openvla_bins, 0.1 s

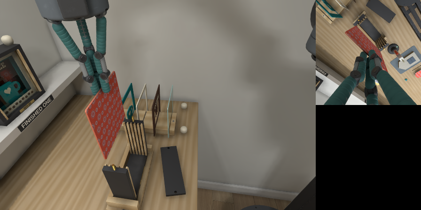R -118 -38 373, 6 77 63, 98 6 -17, 7. Base. Camera 547, -5 -77 -64

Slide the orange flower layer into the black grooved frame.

128 130 129 128 128 128 0 128 128 128
